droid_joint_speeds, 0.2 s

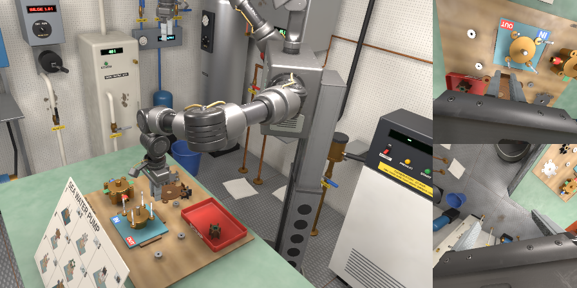R joints 141 7 -141 64 -85 62 125, 572 -241 543, 0 0 -100, 0 100 0, 110. L joints 99 56 -113 107 -73 0 2, 473 411 164, 1 0 -100, 67 -75 1, 20. Torso joints 886. Base. Camera 236 1295 909, 4 -86 -51, -99 -9 7

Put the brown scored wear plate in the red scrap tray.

[-0.01, 0.04, 0.07, 0.05, 0.01, -0.07, 0.06, 0.00, -0.23, 0.19, -0.14, 0.87, 0.19, -0.52, 0.61, 1.00, 0.012, 0.000, 0.000, 0.00]
